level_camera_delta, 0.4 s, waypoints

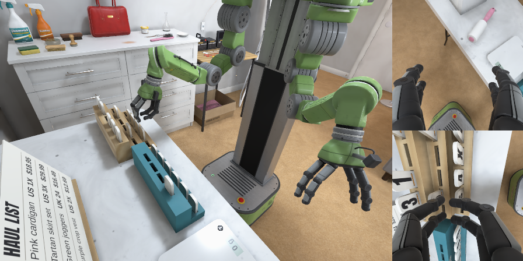R -190 491 733, -27 95 -18, 78 32 54, 8, tips 18 -31 147, 18 -7 134, -18 -7 135, -18 -31 147. L 359 424 309, -8 88 -47, -100 -8 4, 126, tips 18 74 147, 18 -74 147, -18 -74 147, -18 74 147. Base. Camera 611, 3 60 80, 100 -6 0

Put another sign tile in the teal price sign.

R500566498500500500501t500499500i500499500m500500499r500500500 L500500500 B500500500
